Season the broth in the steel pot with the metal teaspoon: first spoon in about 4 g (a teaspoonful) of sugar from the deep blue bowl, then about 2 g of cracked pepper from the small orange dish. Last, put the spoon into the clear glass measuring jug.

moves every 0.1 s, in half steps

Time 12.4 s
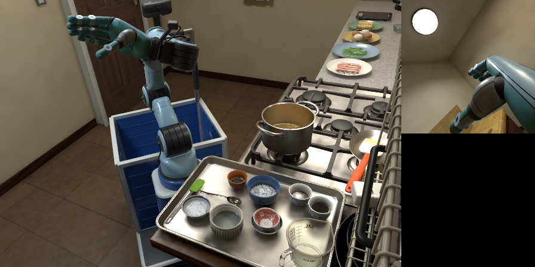C534 R428563453429487431441457568114t518487647i525624648m505625649r485625645l467623622e445612571

hold
Rm500498500
Ri497500500m500477498r500488501l500497501
Ri495500500m500448482r500451492l502474508
Ri494500499m502437454r502431465l507437495
Rm503457450r503444437l509430461
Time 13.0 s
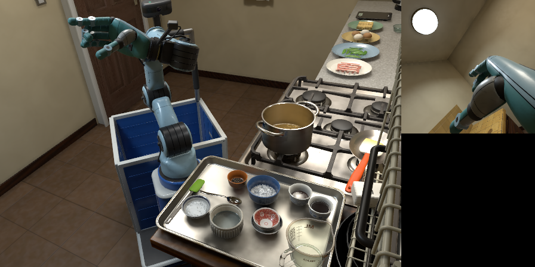C534 R428563453429487431441457568085t518487647i519621649m506560615r486560621l471571625e445612571

Ri498502499m502483466r503476446l506457446
Rl501490459
Rm500499493l500501485
Ri499500500m500500495l500501494
R503504501502498499500t500503501i500496500
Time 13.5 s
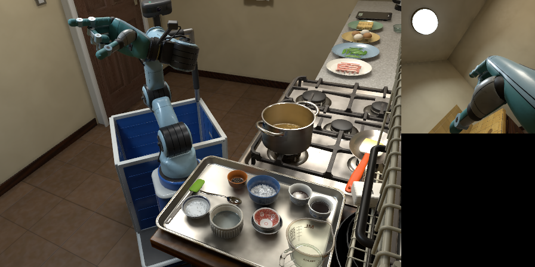C534 R428563453429487431441457568081t518487647i518620649m507552589r488548579l474546572e445612571

R508508499504494500500t500507501i500493500
R519520499512488502500t500510501i500491500
R531532496520480502500t500510500i500491500
R542542496527474502500t500510500i500490500
R548548495531468502500t500510500i500490498
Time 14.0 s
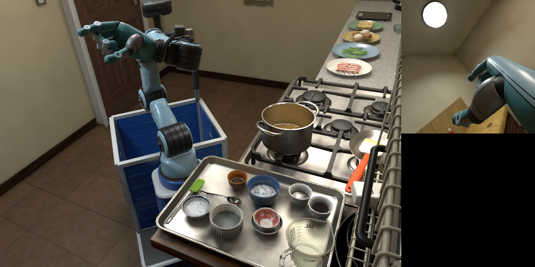C534 R434569452438495422434450556058t518503648i518604649m507552589r488548579l474546572e440615575

R549552493533466502500t500510499i500495500
R551554492535464501500t500506499i500497498
R551554492535466501500t500503500
R551554492535464501500t500502499i500499500
R551552492533464502500i500500499e434504512
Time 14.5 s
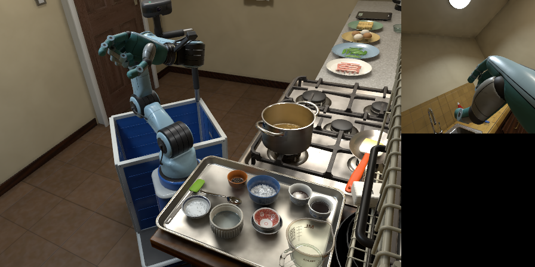C534 R445581450458514410425439525046t518512647i518599648m507552589r488548579l474546571e426619579

R551554492533464502500t499501499
R552552489536466503500t498500499i500500499
R552554489536466503500t498500499
R552552489535464501500t498500500
R552552489535464501500t498500500
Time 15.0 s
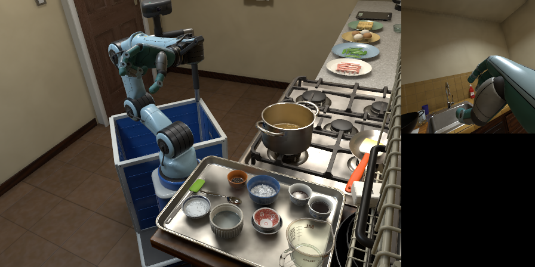C534 R457593448480536409424436491046t516512646i518599646m507552589r488548579l474546571e415620580

R550552490533464502500
R551552488533464502500
R551552488533464502500
R551552488535466501500
R553554487535466501500
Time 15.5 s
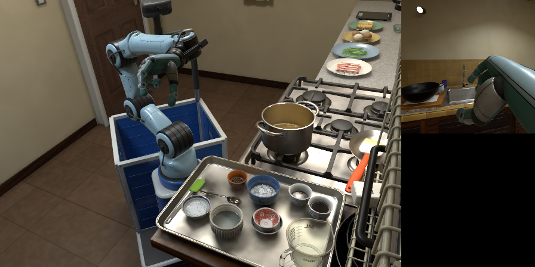C534 R468605446501557418431441459045t515512646i518599646m507552589r488548579l474546571e412621582

R553552487535466501500
R552552485535464501500
R552552485533464502500
R552554485533464502500
R552554485533466502500
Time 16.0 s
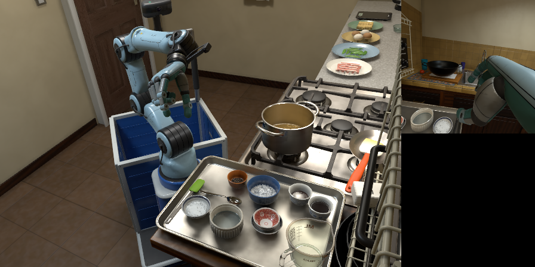C534 R480617444518575436445454430045t515512646i518599646m507552589r488548579l474546571e419617587

R553554482535466501500
R553554482535466501500
R553554480533464502500
R553554480533464502500
R553554480533466502500
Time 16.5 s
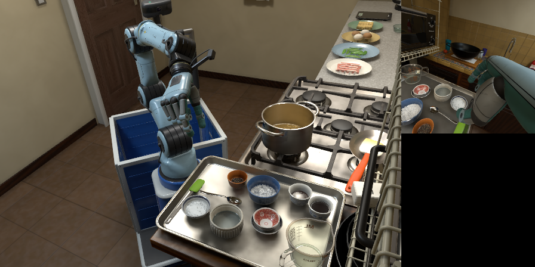C534 R492629441529588462466472410045t515512646i518599646m507552589r488548579l474546571e432609588

R554554480533466502500
R554558480534466499500
R557562481535466501500
R555574482530470500500
R554586484524474501500
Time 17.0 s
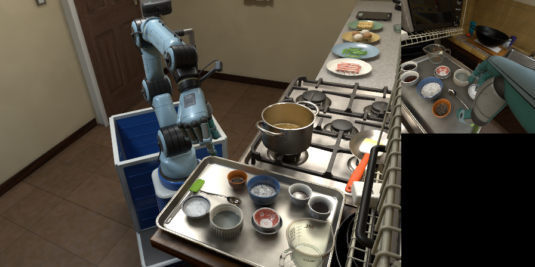C534 R503643439534594490488494401045t515512646i518599646m507552589r488548579l474546571e443600577

R547596489517482499500
R538598493
R527584497
R517562499
R511538500
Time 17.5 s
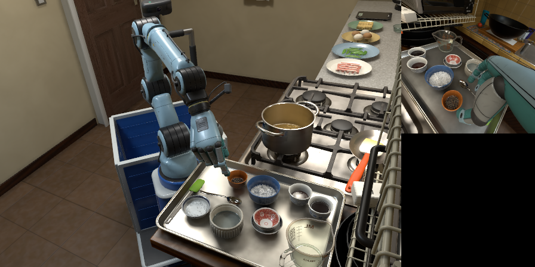C534 R510659438534594498494500400045t515512646i518599646m507552589r488548579l474546571e445598569

hold
hold
R500502500
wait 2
R506508500
R513518501
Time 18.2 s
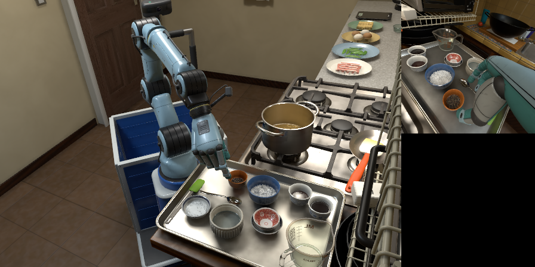C534 R511661438534594497494500400045t515512646i518599646m507552589r488548579l474546571e445599569

R526534500
R537548500
R539554499
R533552502
R522546502
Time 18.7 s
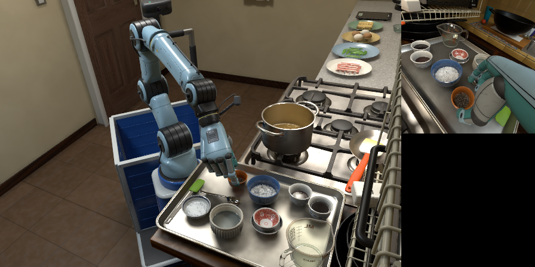C534 R517670438534594498494500400045t515512646i518599646m507552589r488548579l474546571e444599564

R513542501
R504534500
R500530500
R500520500
hold
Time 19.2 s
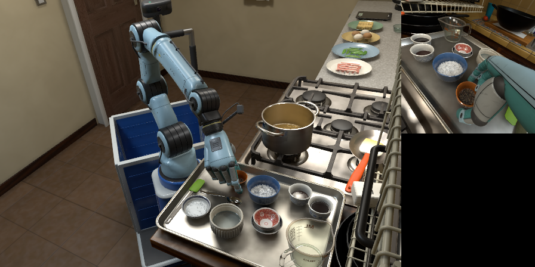C534 R519677438534594498494500400045t515512646i518599646m507552589r488548579l474546571e444599562

hold
hold
hold
Rt503502497i500496494
Rt503506490i500493489
Rt503509484i501491484
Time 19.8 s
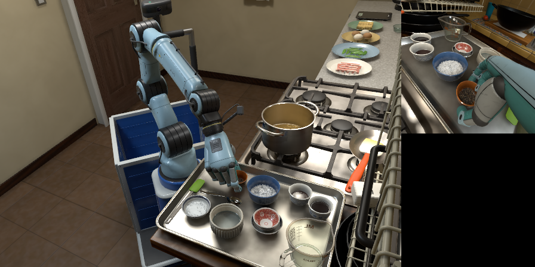C534 R519678438534594498494500400037t518517639i518592637m507552589r488548579l474546571e444599561

Rt501507489i500496492
Rt500502499i500500502
Rt499502505i500496504m500500498r500500498l501501498
Rt500505504i501491501m500500496r500500496l501500497
Rt500508501i501490498l501501497
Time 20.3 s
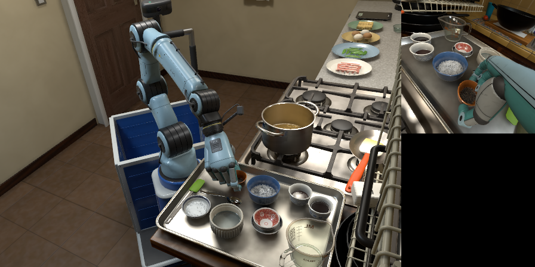C534 R519678438534594498494500400034t518519637i518590636m507552586r488548576l475547569e444599561

Rt501509498i501491497m500500496r500500496l501501497
Rt501510497m500500496r500500497l501501497
Rm500500496r500500497l500500497
Rm500500496r500501497l500500497
hold
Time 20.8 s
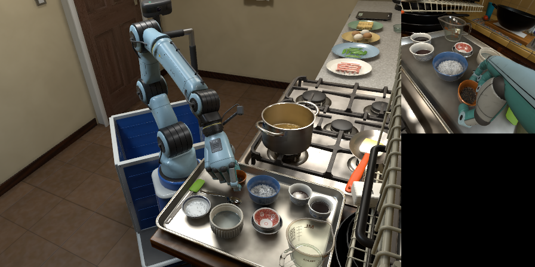C534 R519678438534594498494500400033t518520636i518590635m507552579r488549571l475548564e444599561

Rm500500497r500501497l500501497
Rm500500497r500501497
hold
Ri501492497m500501498r499501498l500501498
R500498500
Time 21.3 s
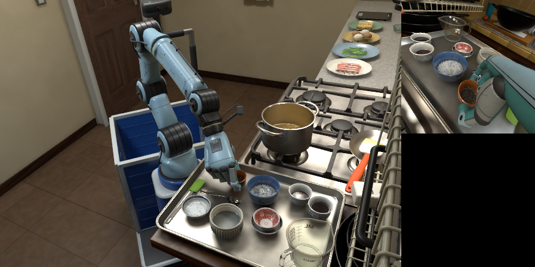C534 R519678438534594498494500400033t518520636i518590635m507553576r488550567l474549561e444599561

R500488500
R500478500502500504500m500500499r500502499
R502472499505500513500
R504472498513500525500
R506476498516500534500
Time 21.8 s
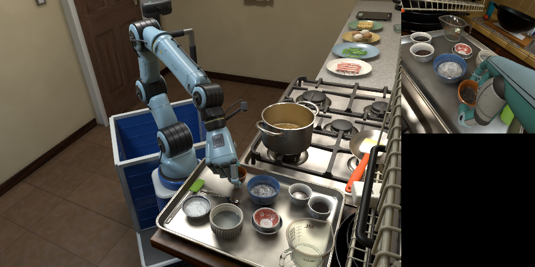C534 R519673438526596501493503400034t518520636i518590634m507553575r488552566l474549560e445598560

R506482498519500540500
R506484498518500544500
R506486498519500546500
R507486497519500546500
R507488497521500545500
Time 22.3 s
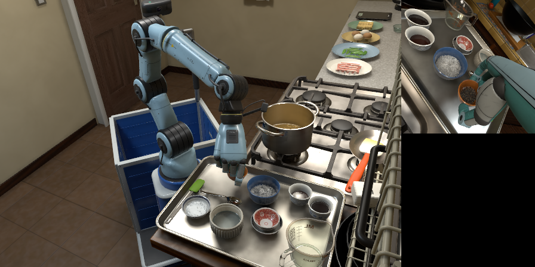C534 R518671438496599514491514401034t518520636i518590634m507553574r488552566l474549560e451593546

R507490497521500545500
R507490495521500545500
R507492497521500545500
R507492497521498545500
R506492498521498545500
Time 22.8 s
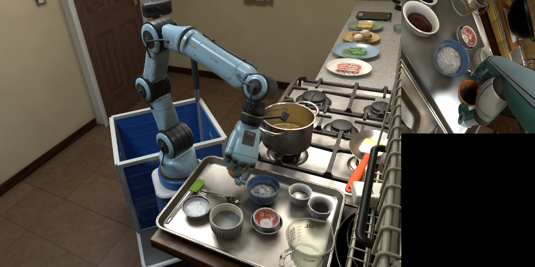C534 R518668438466590528485524404034t518520636i518590634m507553574r488552566l474549560e463590531

R506492498521500545500
R506492498521500545500
R506492498521500545500
R506494498521500545500
R506494498518500544500
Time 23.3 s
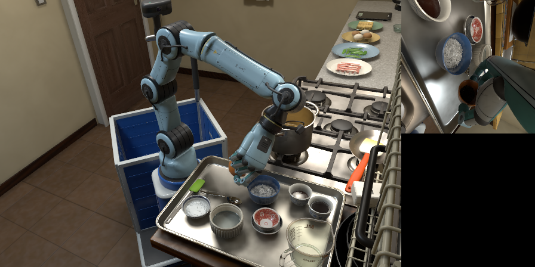C534 R518666438440570539476531408034t518520636i518590634m507553574r488552566l474549560e477591518

R506496498517500541500
R504496498512500530500
R500498500503500507500
R498502501493500483500
R496504502486500467500
